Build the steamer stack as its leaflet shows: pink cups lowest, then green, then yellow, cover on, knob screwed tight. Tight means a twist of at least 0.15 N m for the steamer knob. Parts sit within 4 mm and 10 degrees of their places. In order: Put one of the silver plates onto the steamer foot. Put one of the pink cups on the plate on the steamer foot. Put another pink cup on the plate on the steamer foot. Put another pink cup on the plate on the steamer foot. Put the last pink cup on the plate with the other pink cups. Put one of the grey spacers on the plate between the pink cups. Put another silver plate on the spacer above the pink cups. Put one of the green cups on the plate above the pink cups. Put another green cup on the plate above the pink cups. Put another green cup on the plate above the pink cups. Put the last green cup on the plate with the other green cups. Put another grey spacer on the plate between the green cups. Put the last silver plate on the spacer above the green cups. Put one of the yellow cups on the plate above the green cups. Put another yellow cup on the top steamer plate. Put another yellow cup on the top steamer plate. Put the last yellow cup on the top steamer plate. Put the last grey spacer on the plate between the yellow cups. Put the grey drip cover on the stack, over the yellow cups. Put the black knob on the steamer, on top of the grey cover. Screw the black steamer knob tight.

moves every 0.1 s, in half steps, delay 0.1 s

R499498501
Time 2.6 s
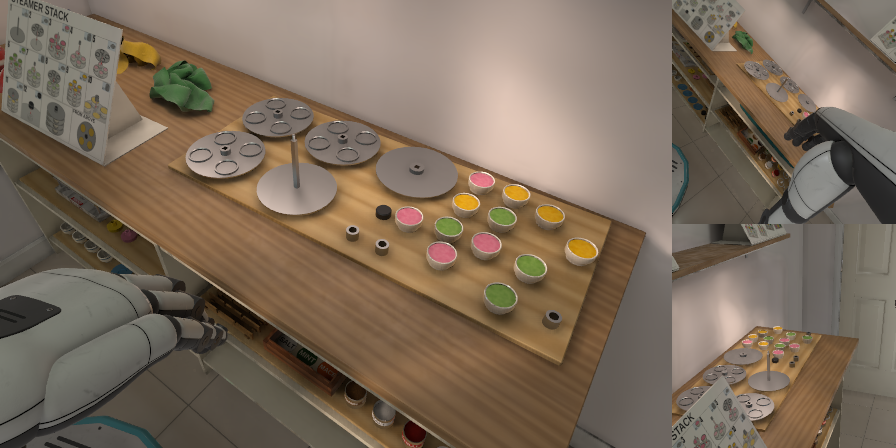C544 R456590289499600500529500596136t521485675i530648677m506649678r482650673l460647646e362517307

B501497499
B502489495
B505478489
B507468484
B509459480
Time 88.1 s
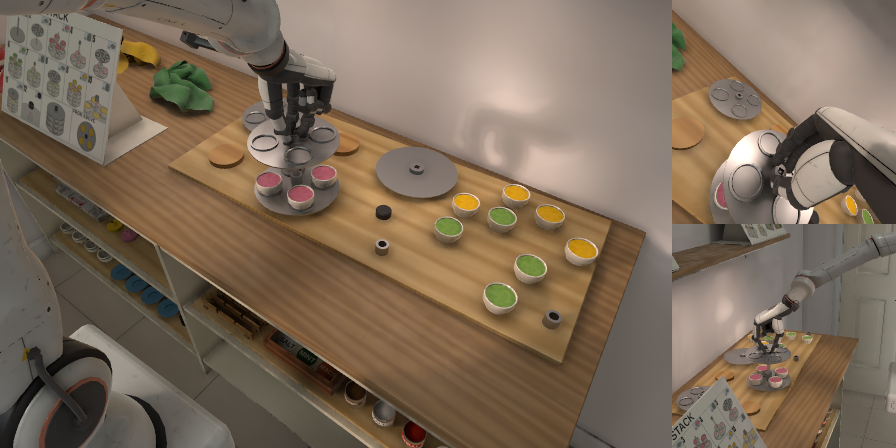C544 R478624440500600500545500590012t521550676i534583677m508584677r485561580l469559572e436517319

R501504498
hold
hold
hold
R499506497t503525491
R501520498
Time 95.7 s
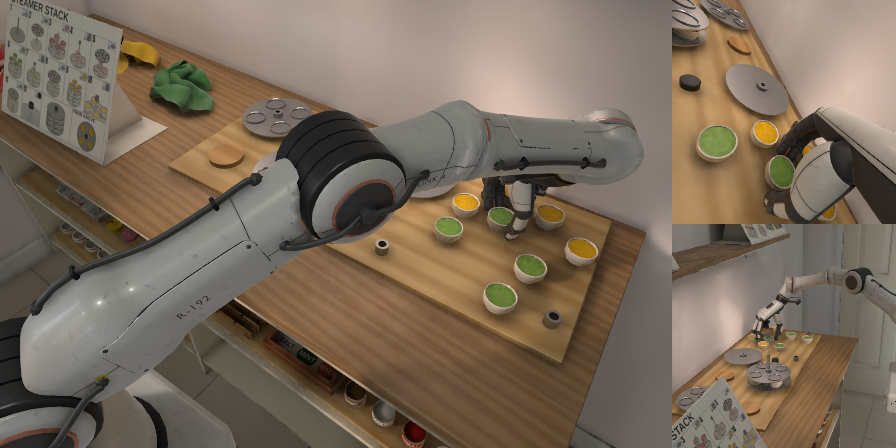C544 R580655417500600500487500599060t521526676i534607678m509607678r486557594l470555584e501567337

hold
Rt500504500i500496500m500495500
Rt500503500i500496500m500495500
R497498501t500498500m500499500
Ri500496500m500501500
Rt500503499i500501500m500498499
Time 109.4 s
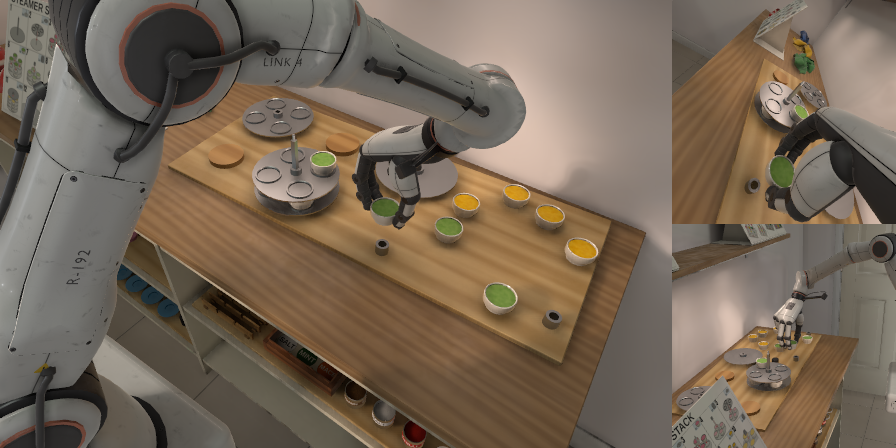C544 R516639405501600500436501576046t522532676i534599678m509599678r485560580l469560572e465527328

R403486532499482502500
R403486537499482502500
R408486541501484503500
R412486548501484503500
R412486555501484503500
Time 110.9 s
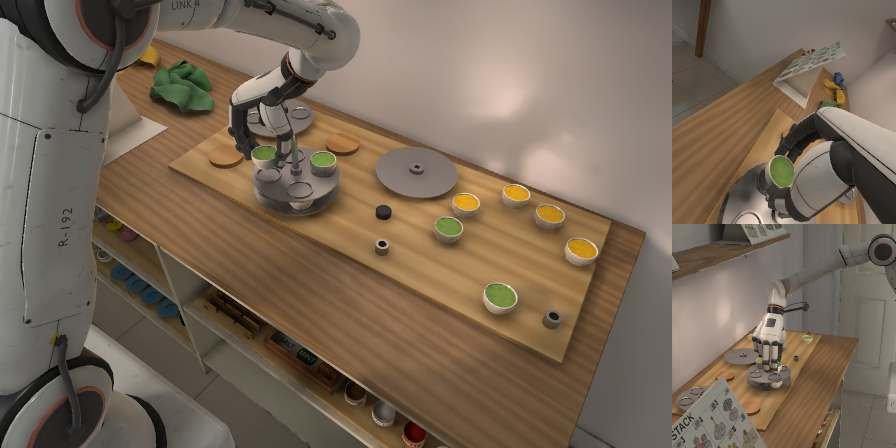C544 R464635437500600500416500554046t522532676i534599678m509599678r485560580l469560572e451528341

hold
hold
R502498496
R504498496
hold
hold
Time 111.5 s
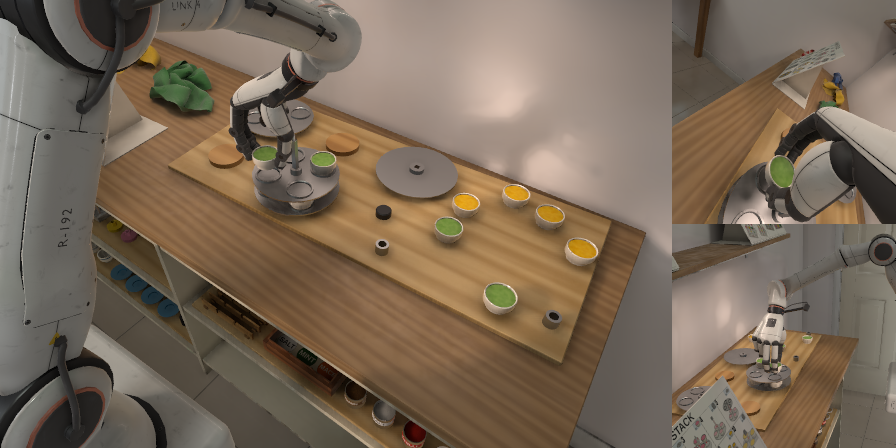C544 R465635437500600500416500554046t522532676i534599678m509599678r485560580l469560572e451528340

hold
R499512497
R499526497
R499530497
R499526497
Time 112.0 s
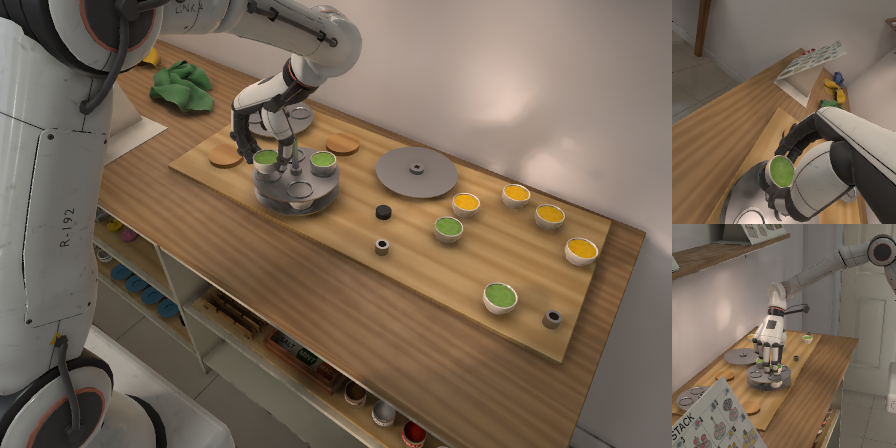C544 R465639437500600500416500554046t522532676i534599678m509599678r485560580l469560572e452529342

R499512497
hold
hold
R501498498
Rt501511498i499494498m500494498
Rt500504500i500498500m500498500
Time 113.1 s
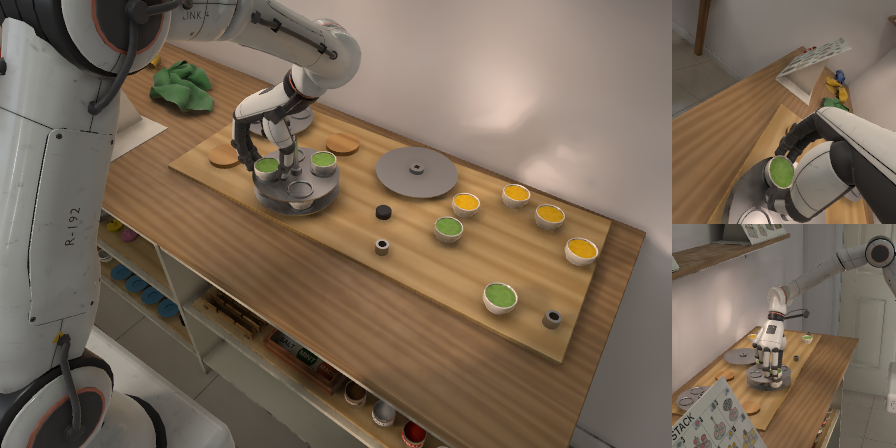C544 R465642437500600500416500554050t521530677i534601678m509602678r485560580l469560572e452530343

Rr501496504
Rt500498500r500498508l501497507
Rl502496506
R499496497r500500504l501498507
R500482496r500500503l501499505
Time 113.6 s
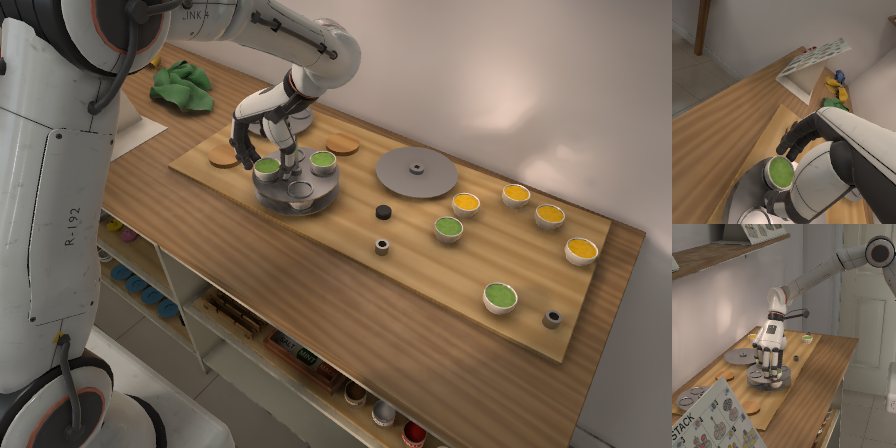C544 R465642437500600500416500554060t521526677i534608678m509607678r486557588l470555579e452529343

R505464494r500500503l500501504
R520452483r500500503l500500502
R535454470500502500500r500500503l500500501
R554470453r500500503
R571488442499502502500
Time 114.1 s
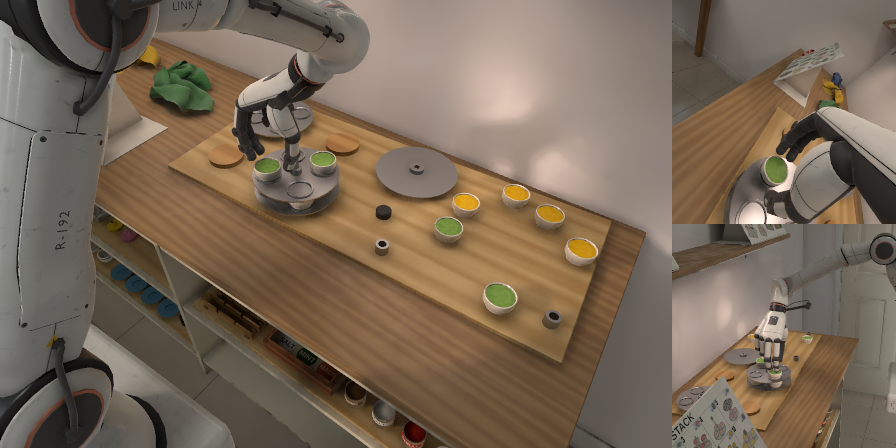C544 R470632432500600501416500554060t521526677i534608678m509607678r486557592l469555584e452526336

R582502438
R587510443498504499500
R592516450
R592516459497502501500
R597516468498504499500
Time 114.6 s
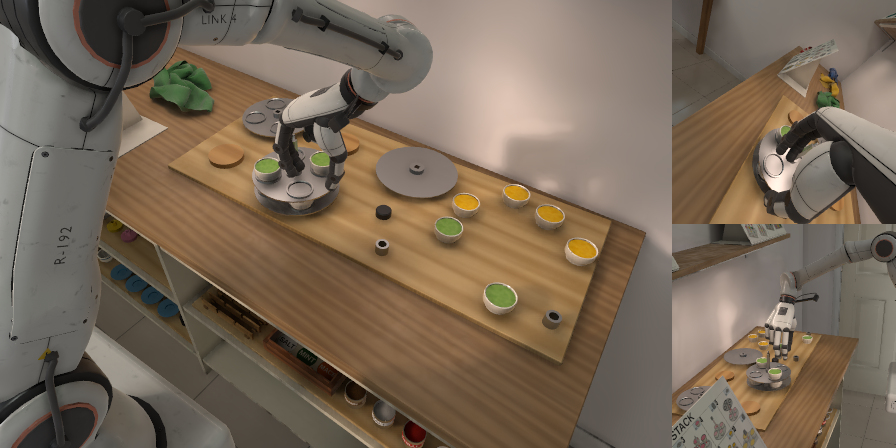C544 R493634418500600501417499556060t521526677i534608678m509607678r486557594l469555584e461528334

R601514472496504498500
R600512478496502498500
R599514485499504497500
R601516485
R603514486499502497500
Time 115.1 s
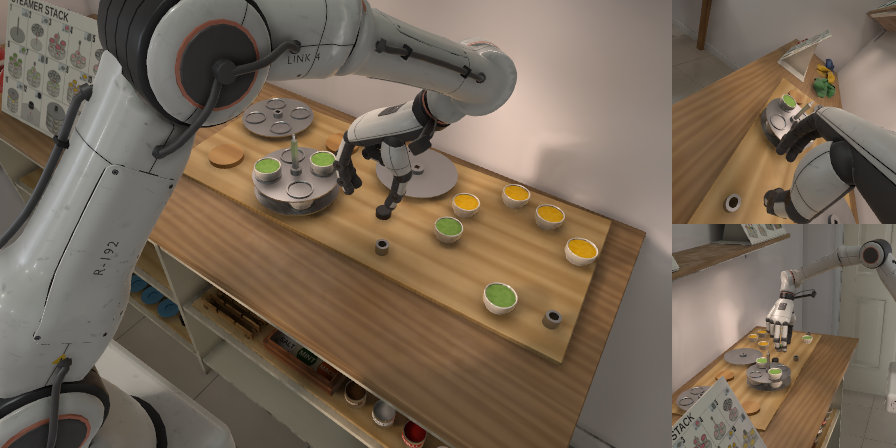C544 R521638412499600500419499559060t521526677i534608678m509607678r486557594l469555584e477539337

R602516488498504499500
R599518489
R588520490
R573520492502502496500
R552522495
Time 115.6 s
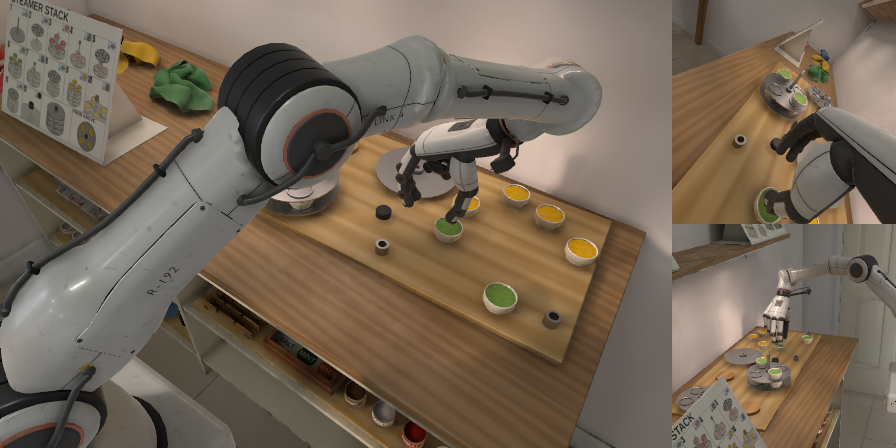C544 R547643409498600500420499561060t521526677i534608678m509607678r486557594l469555584e494558339

R529520496
R512512499499500497500
hold
hold
hold
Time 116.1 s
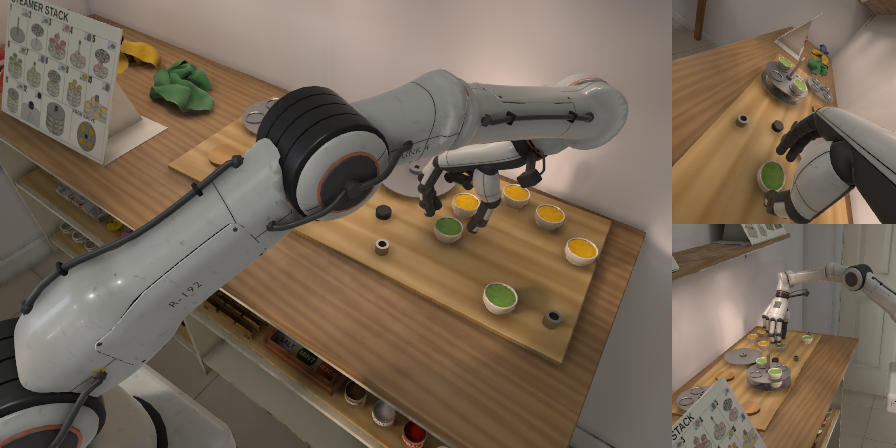C544 R554646409499600500421500561060t521526677i534608678m509607678r486557594l469555584e496562340

hold
hold
R497498501
hold
R496496500
hold
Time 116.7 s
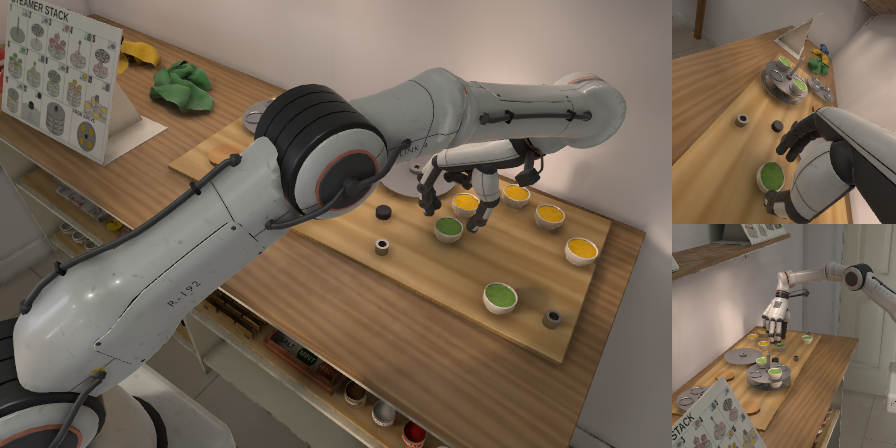C544 R553646409500600500421500561060t521526677i534608678m509607678r486557594l469555584e496562340

R498498499
hold
R498504499
R498514499
R499524497
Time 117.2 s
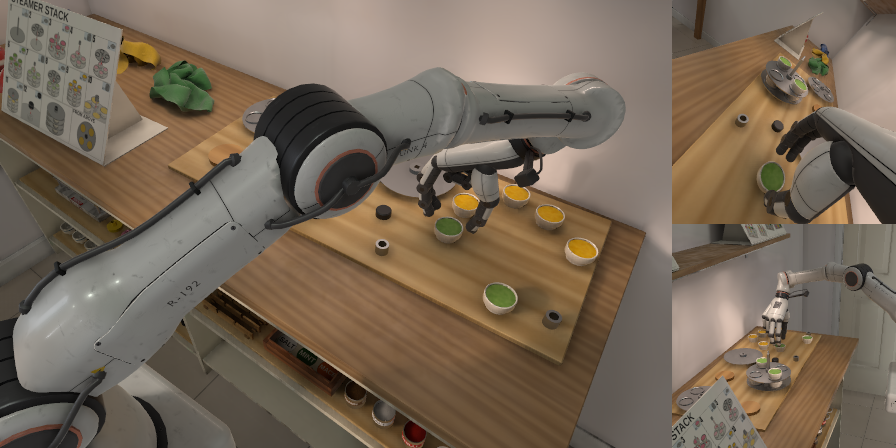C544 R553648409500600500421500561060t521526677i534608678m509607678r486557594l469555584e496563340

R499532497
R498530499
R498524499
R498514499
hold
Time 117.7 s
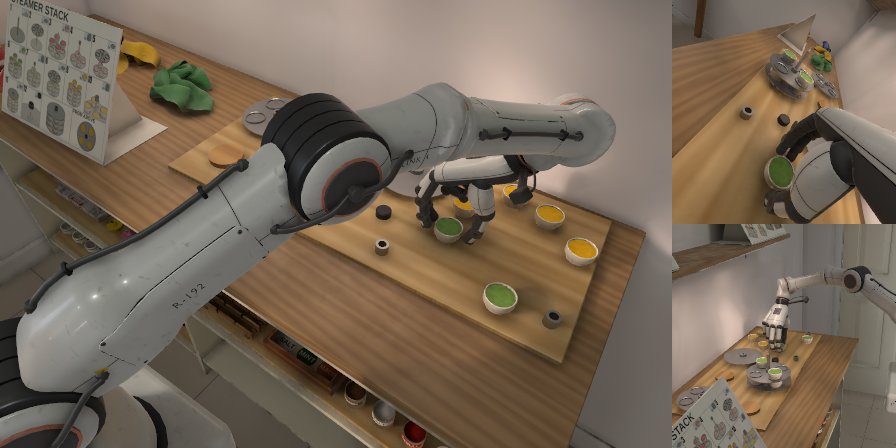C544 R553655409500600500421500561060t521526677i534608678m509607678r486557594l469555584e497565341

hold
hold
Rt500505500i500494500m500495500
hold
Rt500505500i500494500m500495500
Rt500504500i500494500m500495500
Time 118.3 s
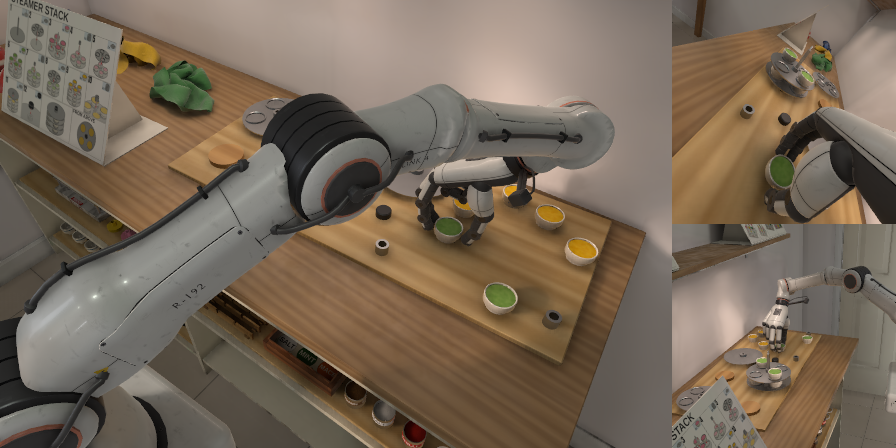C544 R553655409500600500421500561052t521529677i534603678m509603678r486557594l469555584e497565341

Rt500504500i500494500m500499500
Rt500503499i499498499m500498499
Rt501509498i499497499m500496498r500500497l501501498
Rt501515497i499494498m500493498r500500496l501501496
R496488498t501515497i499493498r500500496
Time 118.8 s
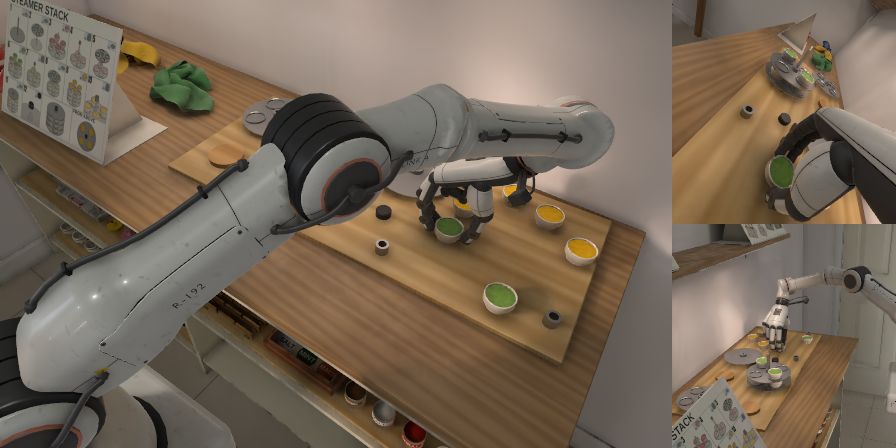C544 R553655409500600500421500561047t521532676i534600678m509601678r486557592l470556583e497565341

R496472498t501515497i499492498m499493498r500500496l501501496
R490450506r500500496l501501497
R479434516500496500500i499492499r500501496l501501497
R460430531500492500500m500493498r500501496l500501497
R442438549500488500500
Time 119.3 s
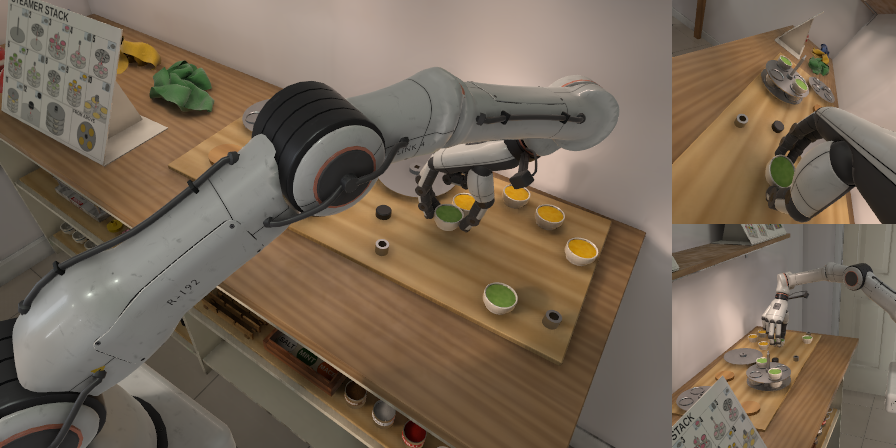C544 R551646410500600500420500560046t521532676i534600678m508600678r486557586l470557578e495561341

R429454561498482499500r500501496l500501497
R425470565498480499500
R421480568499478502500r499501497l500501497
R421484568501478503500
R420488567502478501500r499502498
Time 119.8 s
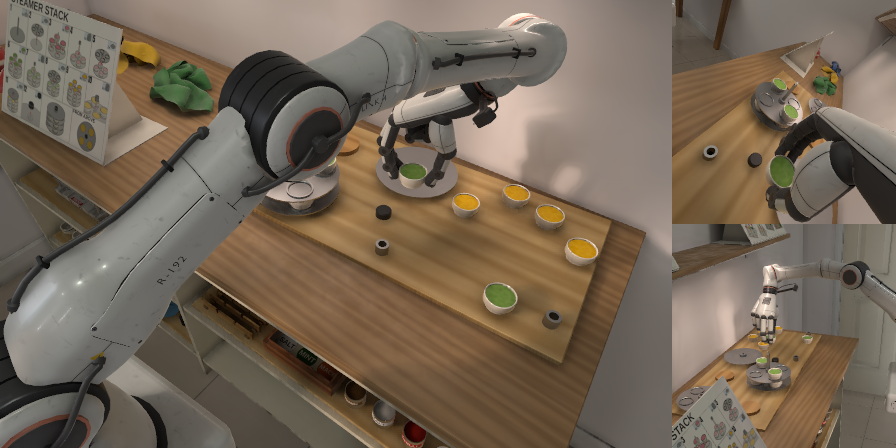C544 R531635429500600500410500544046t521532676i534599678m509600678r486559581l469559573e485559352

R420486563500476500500
R412486559499476502500
R412488552502478501500
R408486546502478501500
R405486538500478500500
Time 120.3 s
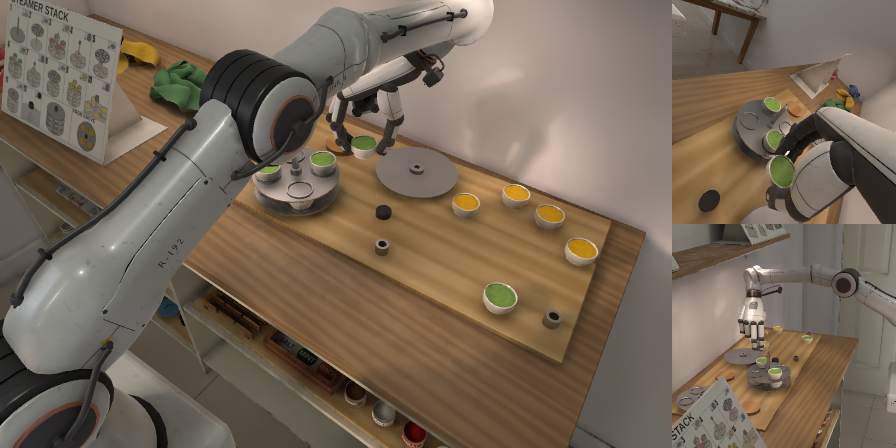C544 R508631446501600500403500523046t521532676i534599678m509600678r485560580l469559572e476563362

R403490528499480502500
R398490521501482503500
R406498514502486501500
R417510510502490501500
R441520506499494502500
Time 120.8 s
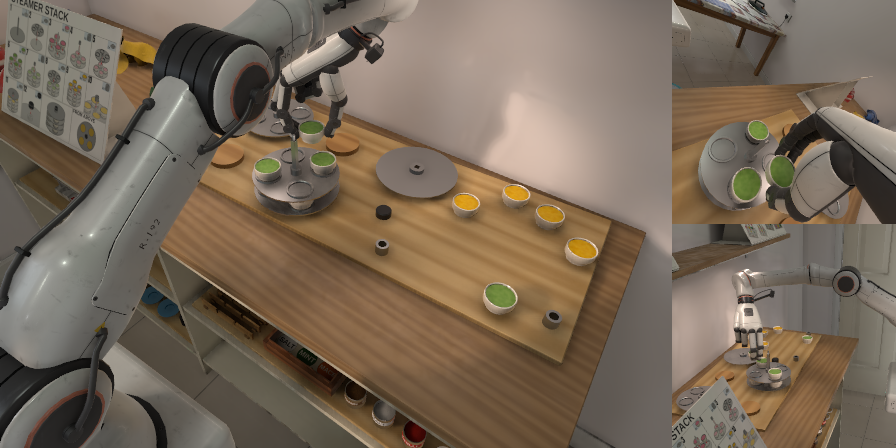C544 R484630453501600500400501507046t521532676i534599678m509600678r485560580l469559572e466557365

R470526503
R489522499501500503500
hold
hold
hold
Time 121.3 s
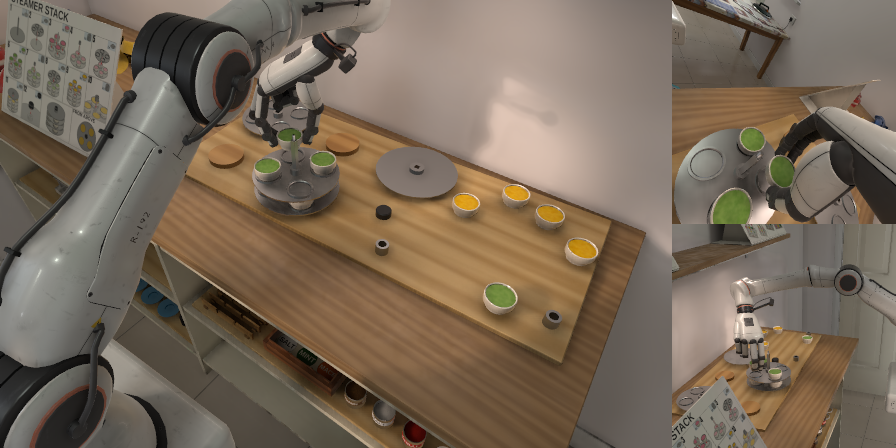C544 R475635454500600500400500504046t521532676i534599678m509600678r485560580l469559572e462556366

hold
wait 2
R502498496
hold
R502498496
hold
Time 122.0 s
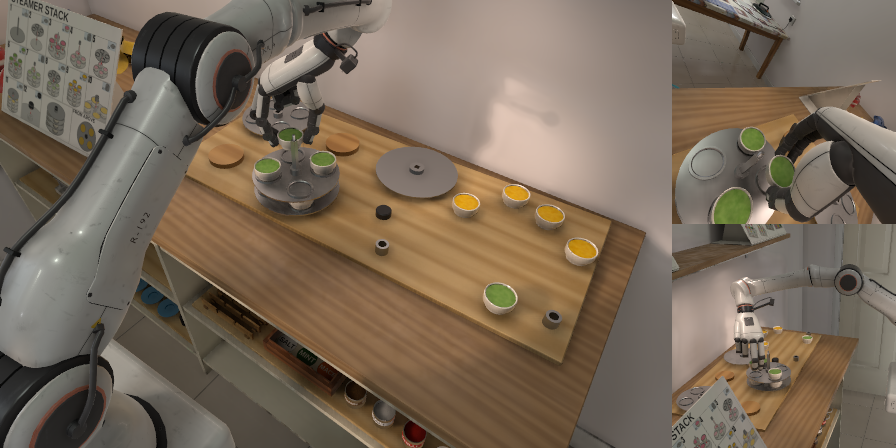C544 R475635454500600500400500505046t521532676i534599678m509600678r485560580l469559572e463556366

hold
R499506497
R499516497
R501522498
R501522498
